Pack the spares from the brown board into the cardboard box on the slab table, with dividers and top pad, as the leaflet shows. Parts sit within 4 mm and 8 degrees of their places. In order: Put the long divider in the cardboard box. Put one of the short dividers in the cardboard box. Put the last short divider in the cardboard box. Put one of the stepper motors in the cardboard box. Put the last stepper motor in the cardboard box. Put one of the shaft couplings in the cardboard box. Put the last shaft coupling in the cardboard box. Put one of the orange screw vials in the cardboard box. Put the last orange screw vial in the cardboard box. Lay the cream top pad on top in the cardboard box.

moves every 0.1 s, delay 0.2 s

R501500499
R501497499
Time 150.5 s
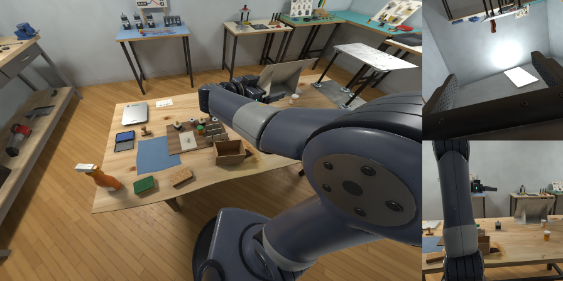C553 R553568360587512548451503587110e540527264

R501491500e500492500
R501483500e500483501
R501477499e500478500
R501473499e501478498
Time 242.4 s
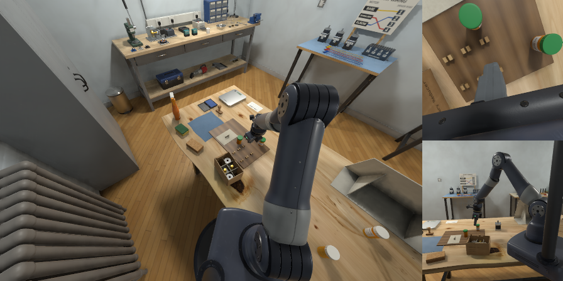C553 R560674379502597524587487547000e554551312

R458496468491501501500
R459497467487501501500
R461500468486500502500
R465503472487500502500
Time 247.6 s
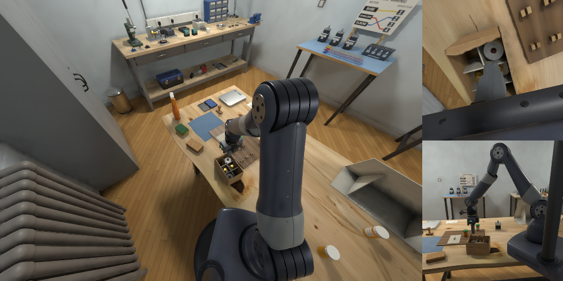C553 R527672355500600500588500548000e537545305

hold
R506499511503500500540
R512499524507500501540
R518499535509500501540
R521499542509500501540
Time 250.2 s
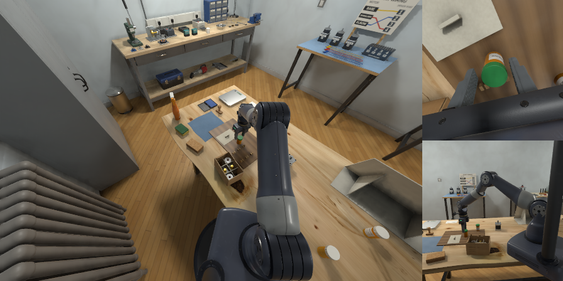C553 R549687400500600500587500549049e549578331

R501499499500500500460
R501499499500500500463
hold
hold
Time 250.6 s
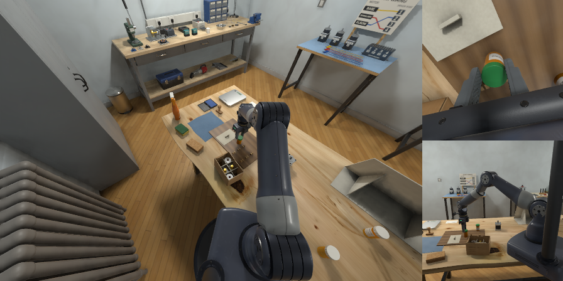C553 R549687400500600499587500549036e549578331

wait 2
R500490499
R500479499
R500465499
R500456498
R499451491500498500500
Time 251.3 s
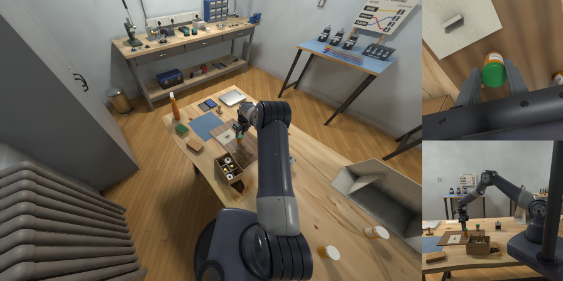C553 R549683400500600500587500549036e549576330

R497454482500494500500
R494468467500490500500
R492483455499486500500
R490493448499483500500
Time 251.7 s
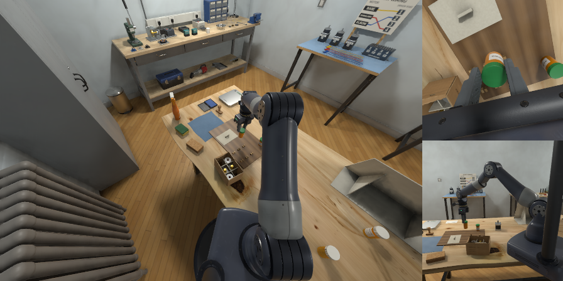C553 R549664396500600500585500552036e549563322

R490498447500483500500
R490501447500484500500
R490502446499483500500
R490502446499483500500
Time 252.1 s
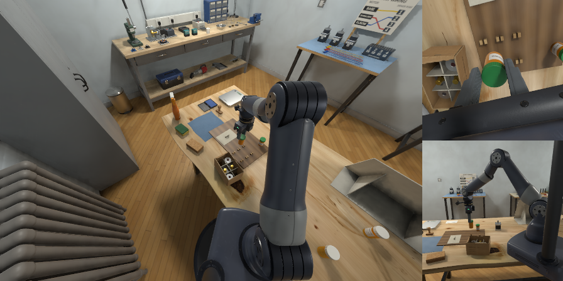C553 R545660376500600500571500570036e547548309

R490503448500483500500
R490504449500484500500
R491504451499485500500
R494503462499488500500
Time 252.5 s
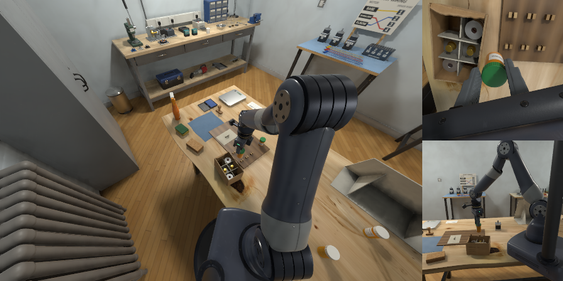C553 R540661353500600500551500586036e545539297

R496502473500491500500
R498501486
R499500495
hold
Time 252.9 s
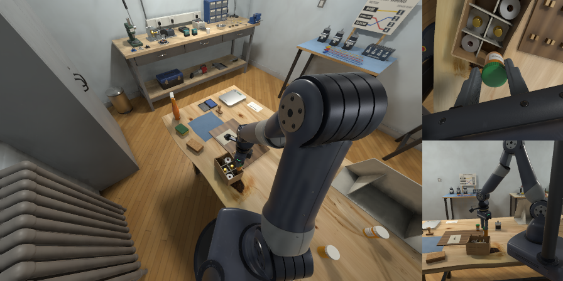C553 R537663337501600500534500594036e543535289

hold
R499507500
R498514500500499501500
R499517500
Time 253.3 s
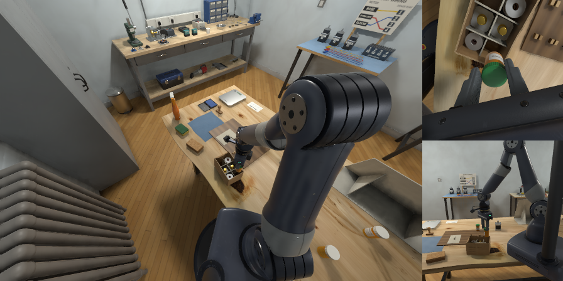C553 R537663336501600500534500594036e543534288

R501516499500500500500
R502515498
R501513498
R501513499
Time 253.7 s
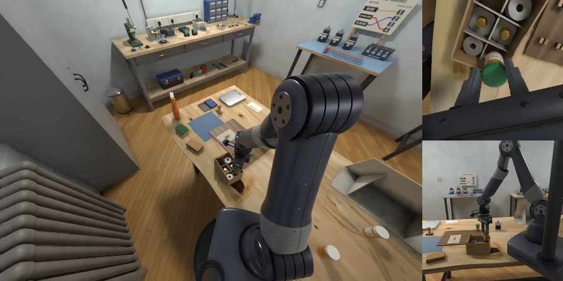C553 R536671336500600500533500594036e542538294

R501513499
R501513500
R500513499
R500511499
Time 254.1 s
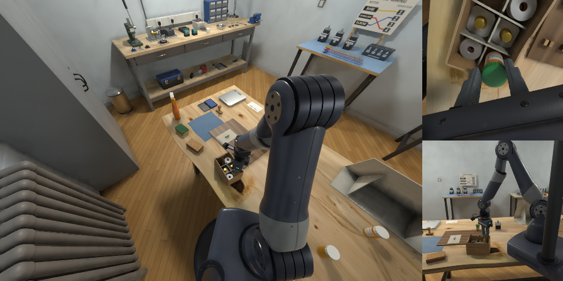C553 R536677335500600500533500594036e542541299

R501510499
R501509500
R501509499
R500508499
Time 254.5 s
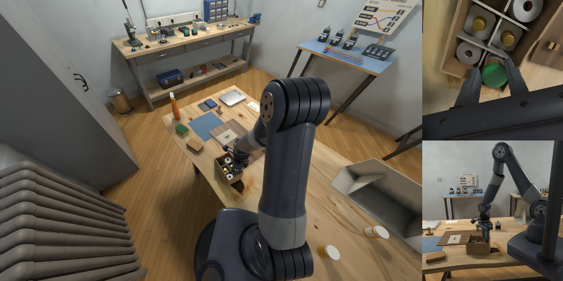C553 R536682335500600500533500594036e541544304

R500507499
hold
hold
hold
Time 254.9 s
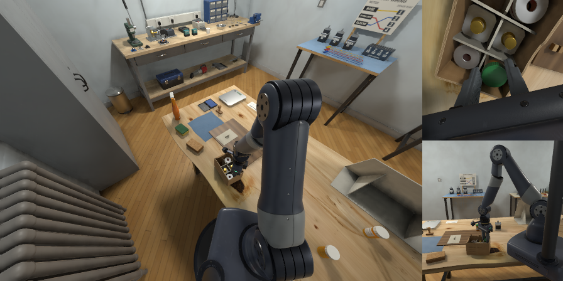C553 R536685335500600500533500594036e540547307

R501499499500500500510
R501500499500500500504
R500496500
R499489500500500500496
R499479501
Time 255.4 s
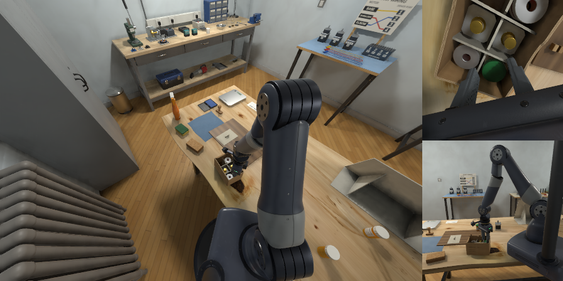C553 R536685335500600500533500594043e540547307

R499468503
R506465511503500500511
R519471523508499499500
R531483533511499499500
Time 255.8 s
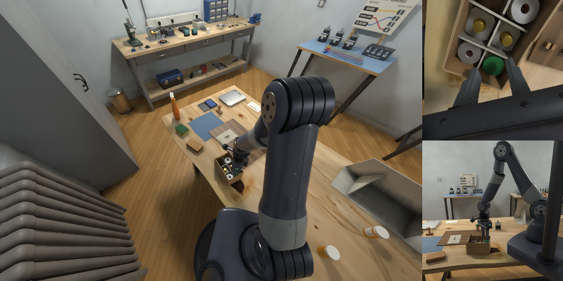C553 R536677336500600500533500594039e541542300

R535492538513499499500
R536498539512499498500
R536499539510498498500
R537501539
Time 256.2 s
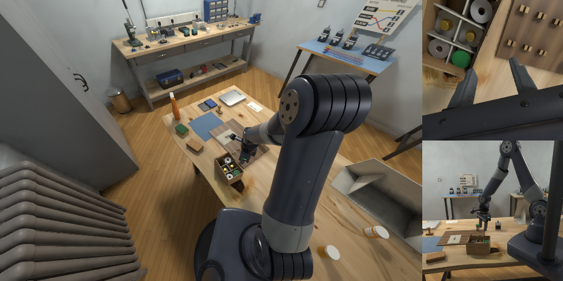C553 R547668349501599515532486594050e547538296

R537502537
R537504537498499500500
R536505535494498500500
R536506534490498500500
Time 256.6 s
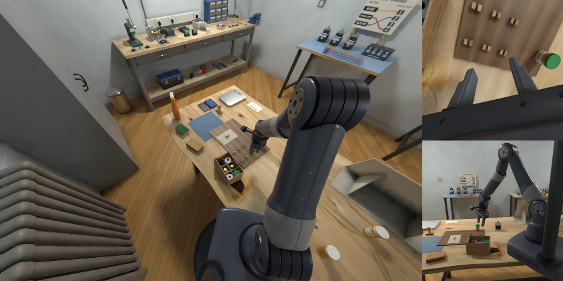C553 R562669366502597523530477593050e555543303

R536507533488499501500
R534511532489499501500
R532516530491499500500
R527518525494500500500
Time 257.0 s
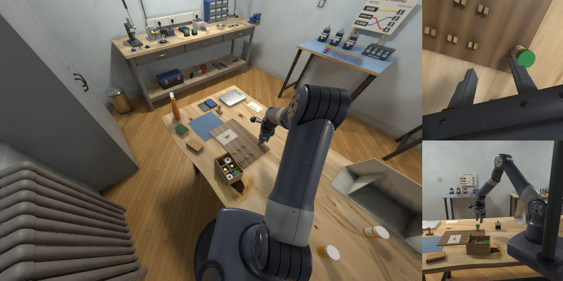C553 R578671382501600509527491596050e564556315

R518516518
R510511510
R504505503
hold
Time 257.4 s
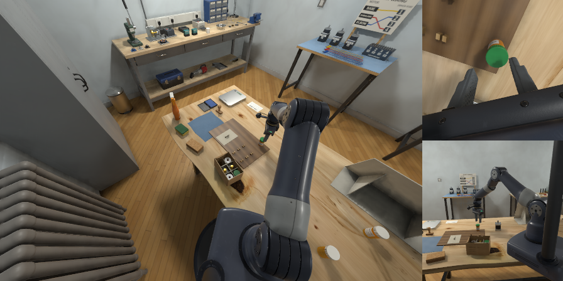C553 R589679392500600499527501596050e570572325

hold
hold
hold
hold
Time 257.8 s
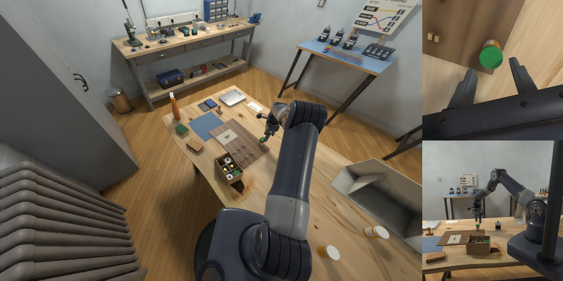C553 R590680394500600500527500596050e571574326

R499499500
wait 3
R501508499
R501517498499500500500
R500517499
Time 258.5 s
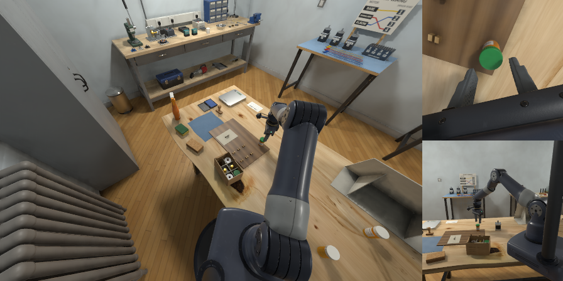C553 R590680394500600500527500596050e571574326

R500510500
R500504499
hold
hold
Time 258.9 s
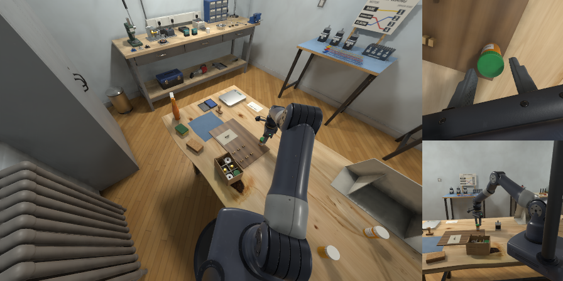C553 R590687394500600499527501596050e571578328

R500499499500500500460
R500499499500500500460
R500499499501500500460
R500499499501500500463
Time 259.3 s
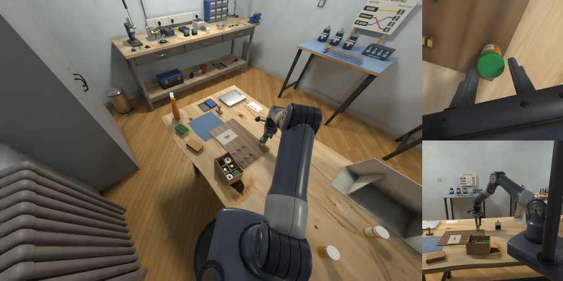C553 R590687394500600499527501596046e571579328

hold
hold
R500489499
R500478499
R499465499
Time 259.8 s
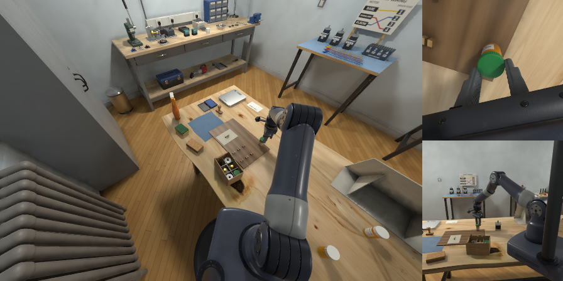C553 R590687394500600500527500596036e571578328

R497456497
R489453492
R480456486
R469467479
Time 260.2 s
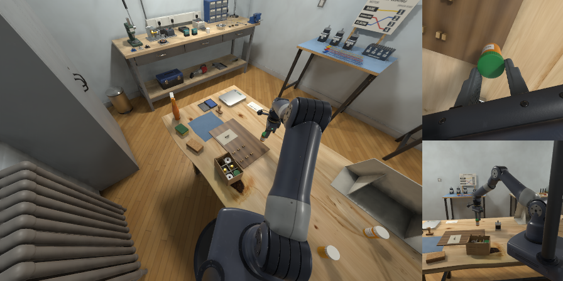C553 R589671393500600500527500596036e570570324

R461480473
R457490471
R455495470
R455499470500501501500
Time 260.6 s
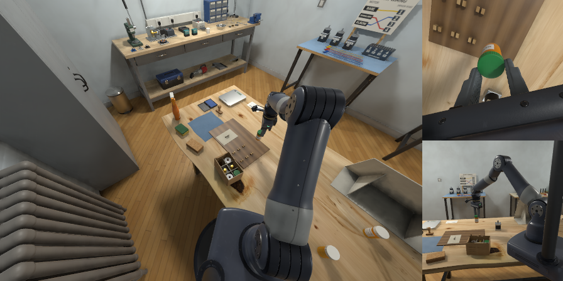C553 R574659384500600500527500596036e562555315

R456500470
R455500469
R456501470
R456502470
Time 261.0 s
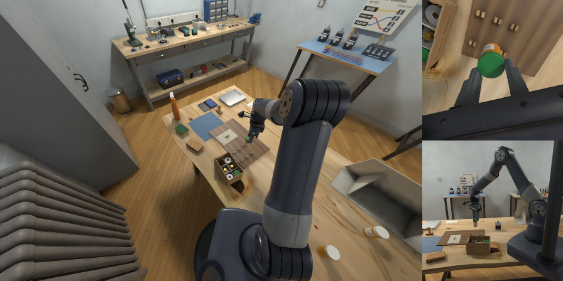C553 R555659371500600500528500596036e553546307

R456502470
R457502471
R460503473500501501500
R468503478
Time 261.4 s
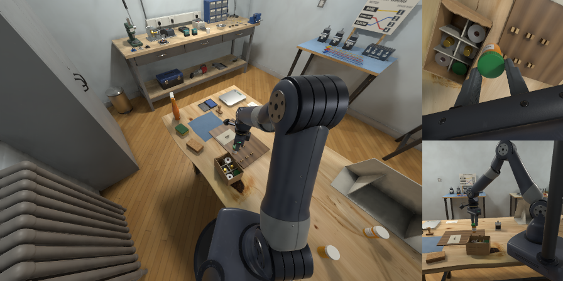C553 R536660358500600500528500596036e544541300

R478501485
R489500491
hold
R501500499
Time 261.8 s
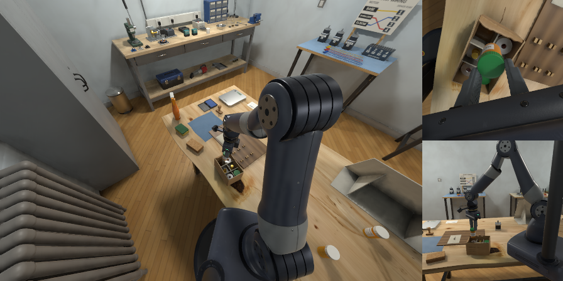C553 R523661350500600500528500596036e537539296

hold
hold
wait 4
R493504499
R486509498
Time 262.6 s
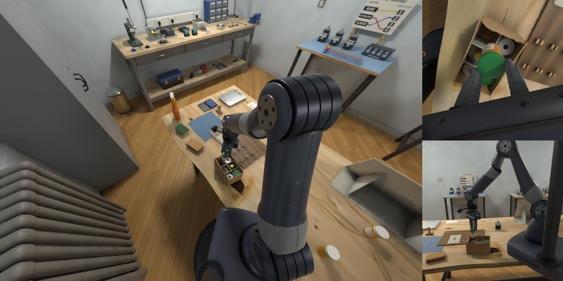C553 R523661350500600500529500596036e537539295

R489514498
R497517498
R500518499
R499517500
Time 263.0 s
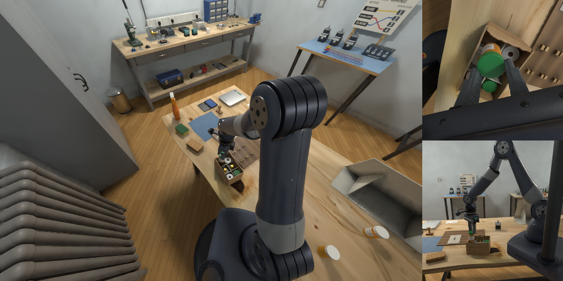C553 R519666350500600500529500596036e534541298

R499515500
R500514499
R501514499
R501514499
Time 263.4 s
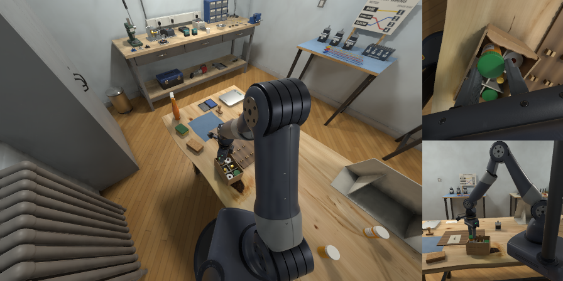C553 R518674350500600500529500596036e533545303

R501513499
R501512499
R501511499
R500510500
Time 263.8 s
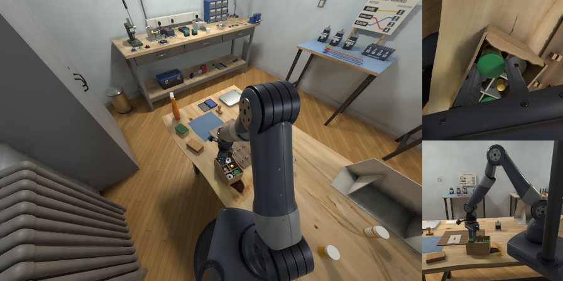C553 R518680350500600500529500596036e532548307

R500509500
R501507499
R501504499
hold
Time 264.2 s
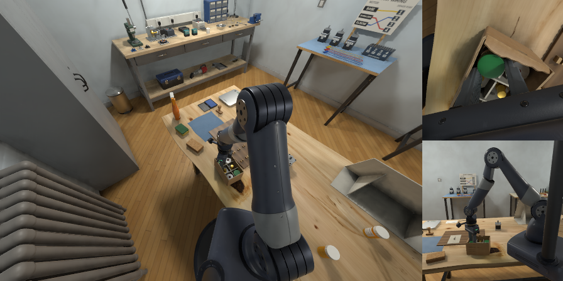C553 R518684350500600500529500596036e531551310

hold
hold
R501499499500500500510
R501499499500500500504
R501495499
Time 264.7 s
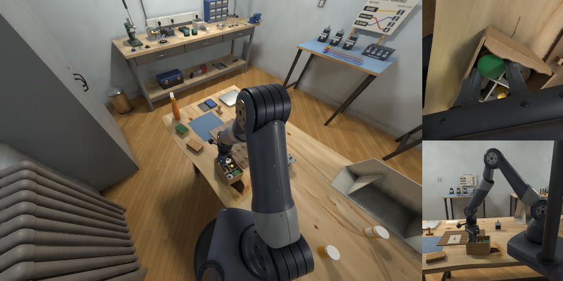C553 R518685350500600500529500596036e530552311

R502488498
R503477498500501500500
R504466500501504500500
R504467504502508500484
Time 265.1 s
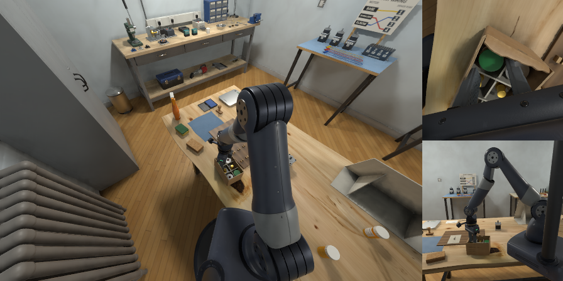C553 R519683350500600500529500596040e531551309

R503476509503513501500
R502486514504517501500
R502493515505519501500
R502496515505519501500
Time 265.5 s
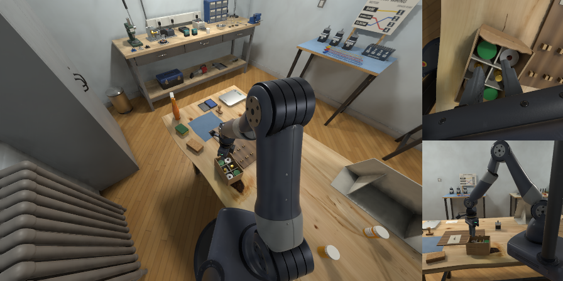C553 R520671352499600503540497592024e534544302

R502498515505518502500
R501499515505518502500
R501500514504518503500
R501500515504518503500
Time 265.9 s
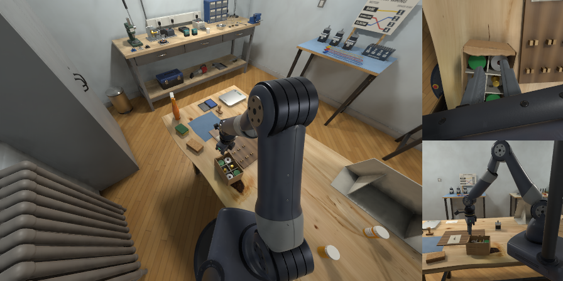C553 R520669359499599510564492577024e534544302

R502500515504518502500
R502499515505518502500
R502499514504518503500
R502500514503518503500
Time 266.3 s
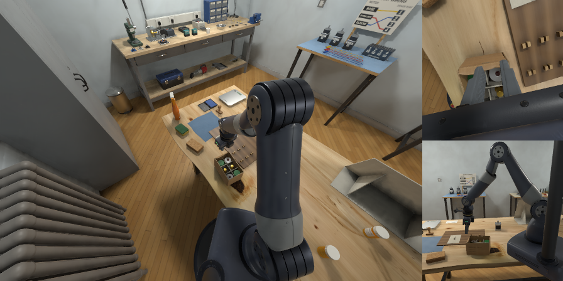C553 R521669365500599516582491556024e534545304

R502500515503518503500
R502500515504518502500
R503500514503519502500
R502500514502519502500
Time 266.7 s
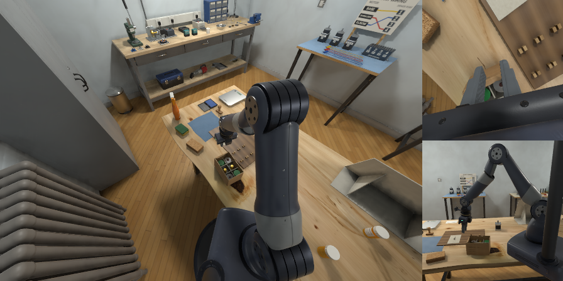C553 R521669372501598521595493531024e534547306

R503500514502519502500
R503500514503518502500
R503501514502518501500
R502501514502518501500
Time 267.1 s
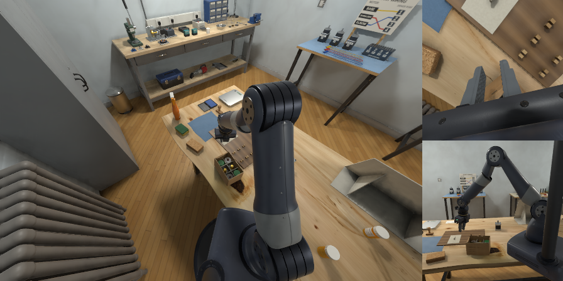C553 R522669379505597524600495503024e533550309

R502501513502519500500
R503501513502519500500
R503501514502518500500
R503502514502519500500
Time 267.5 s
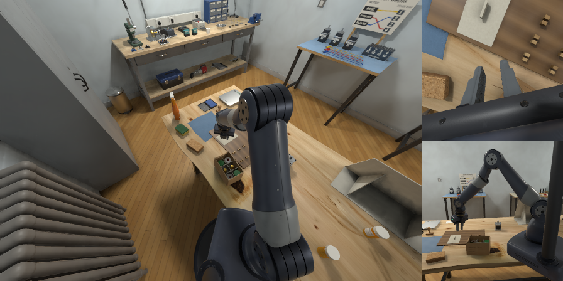C553 R523670385510596525597496475024e532553313

R503503515502519500500
R503504516502518500500
R504506517503518499500
R504509520504518499500
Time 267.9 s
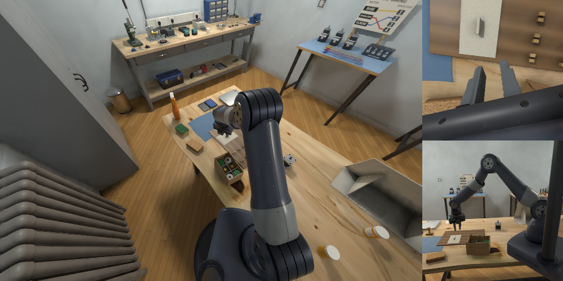C553 R524671392517596523585497448024e530559317

R504514523504518499500
R503517523503515500500
R503518519502508500500
R502513512501503500500
